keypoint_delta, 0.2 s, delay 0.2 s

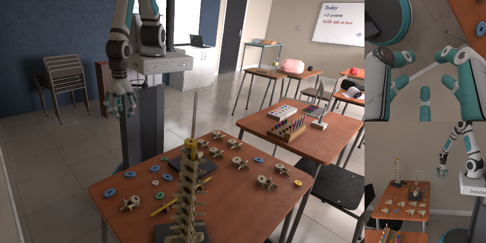R -235 380 834, 0 100 0, -75 0 -67, 57, tips 0 -37 147, 35 -11 147, 22 29 147, -22 29 147, -35 -11 147. Base. Camera 574, 2 44 90, 100 -5 0

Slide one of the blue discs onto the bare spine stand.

R500498503503501502496500496t500500501i500500500m500500500r500500500l500500500 B521489500
